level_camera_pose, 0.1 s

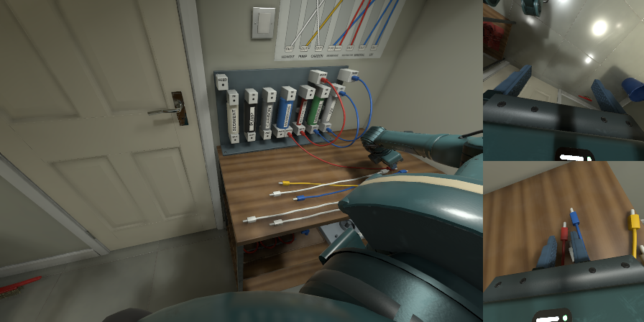R 615 420 521, 73 67 13, 16 1 -99, 27. L -466 250 -72, 0 100 0, -83 0 -55, 110. Base. Head -34 38. Camera 459, 0 61 79, 100 0 0
R654605380573567513516501401027 L384562232500600500417500445110 B500500500 E500500

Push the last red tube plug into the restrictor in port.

R657610381573567513517502401027
